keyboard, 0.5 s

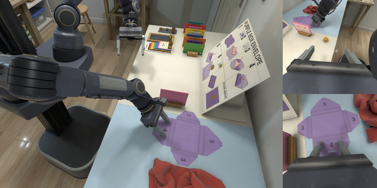R 104 633 376, 59 78 -22, -35 0 -94, 56. L -46 502 705, 1 57 -82, -100 0 -1, 104. Base. Camera 650, 1 75 66, 100 -1 0

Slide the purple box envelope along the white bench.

R> a55 w13
